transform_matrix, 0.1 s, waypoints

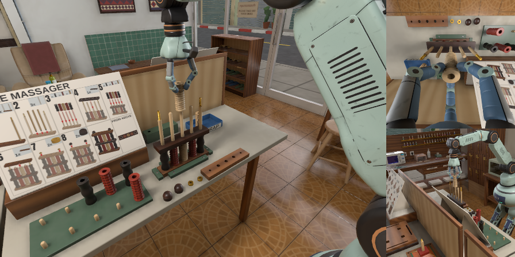R 553 -2 1143, -2 0 -100, 51 86 -1, 27, tips 0 -21 146, 20 11 146, -19 11 146. Base. Camera 31 322 1360, 69 -50 -53, -59 -80 -2
matrix: -0.861 0.509 -0.018 0.553 0.509 0.861 -0.005 -0.002 0.013 -0.013 -1.000 1.143; gripper: 0.027; thumb: 0.000 -0.021 0.146; index: 0.020 0.011 0.146; middle: -0.019 0.011 0.146
base: 0.000 0.000 0.000

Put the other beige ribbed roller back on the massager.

matrix: -0.865 0.501 -0.007 0.553 0.501 0.865 -0.006 -0.002 0.003 -0.009 -1.000 1.139; gripper: 0.013; thumb: 0.000 -0.009 0.141; index: 0.004 0.002 0.138; middle: -0.004 0.002 0.138
